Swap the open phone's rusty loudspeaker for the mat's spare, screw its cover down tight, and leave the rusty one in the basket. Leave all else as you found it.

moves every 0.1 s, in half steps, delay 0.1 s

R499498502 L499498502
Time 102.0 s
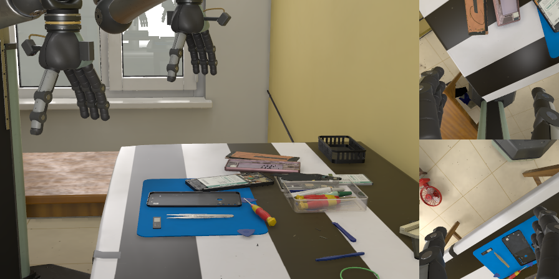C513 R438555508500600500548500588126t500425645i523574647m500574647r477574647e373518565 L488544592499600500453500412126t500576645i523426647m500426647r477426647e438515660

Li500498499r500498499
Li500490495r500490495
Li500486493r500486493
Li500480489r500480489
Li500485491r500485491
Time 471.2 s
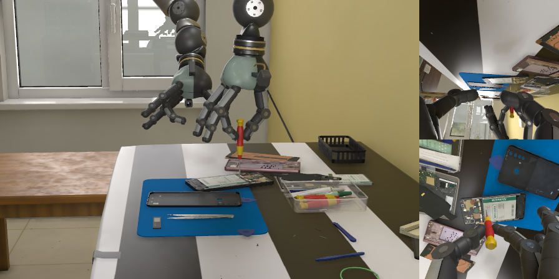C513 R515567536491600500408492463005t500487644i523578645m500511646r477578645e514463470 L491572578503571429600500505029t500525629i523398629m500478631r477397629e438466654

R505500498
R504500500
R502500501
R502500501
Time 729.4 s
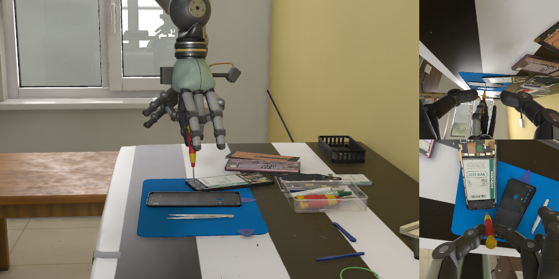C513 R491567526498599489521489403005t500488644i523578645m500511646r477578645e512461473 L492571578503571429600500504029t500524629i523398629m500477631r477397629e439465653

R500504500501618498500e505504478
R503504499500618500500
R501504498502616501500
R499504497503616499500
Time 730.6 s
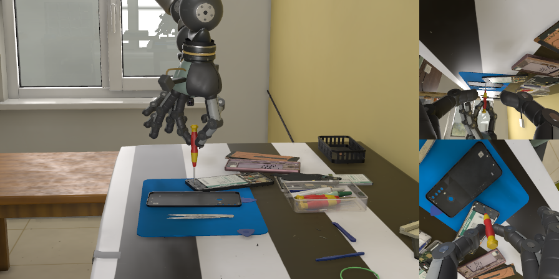C513 R493567527495599510425490565005t500488644i523578645m500511646r477578645e513474453 L492571578503571429600500504029t500524629i523398629m500477631r477397629e438465653

R498504495500612500500e498508504
R496504494503608499500e501494513
R496504494501606498500e500498520
R495500496500574500500e501494518
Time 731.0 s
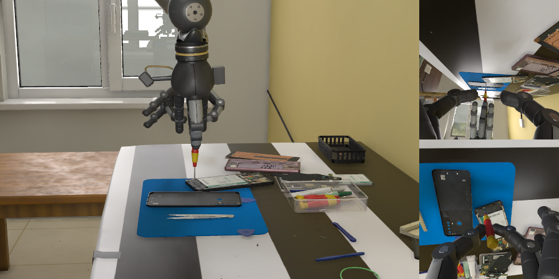C513 R493568527504599511498490599005t500488644i523578645m500511646r477578645e513476453 L492571579503571429600500504029t500524629i523398629m500477631r477397629e438466653

R499494497500532500500e504480510
R501492498500474500500e509446508
R500492500500422500500e511438500
R500492500500396500500e506454496
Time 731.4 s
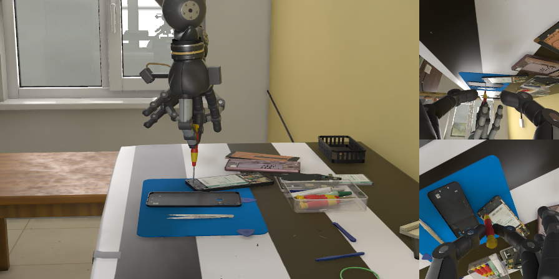C513 R493567526506599509521490597006t500488644i523578645m500511646r477578645e514471456 L492571579503571429600500504029t500524629i523398629m500477631r477397629e438466653

R497496501499388502500e503478493
R497498501499386502500
R497498501501386503500
R499498502502386501500
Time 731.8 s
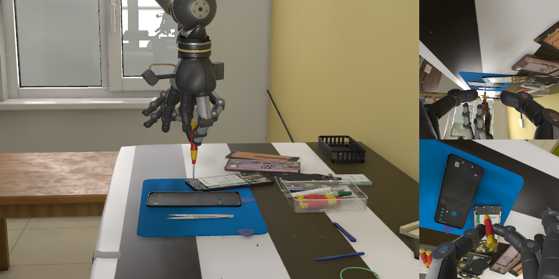C513 R493566527498599511444490582006t500488644i523578645m500511646r477578645e514464456 L492571578503571429600500504029t500524629i523398629m500477631r477397629e438465653

R497498501500386500500
R498498499498386499500
R496498500500384500500e493462547
R496498498499384502500
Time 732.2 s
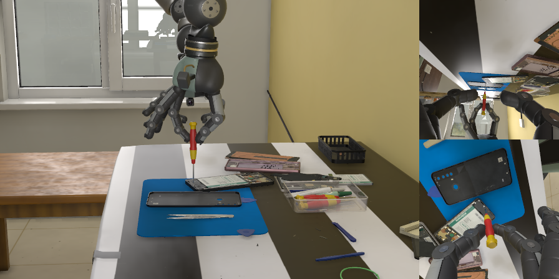C513 R492566527490599504401490501006t500488644i523578645m500511646r477578645e514455463 L492571579503571429600500504029t500524629i523398629m500477631r477397629e438466653

R496498498499384502500
R496498498500384500500
R496498498500384500500
R497498497500386500500e486480542
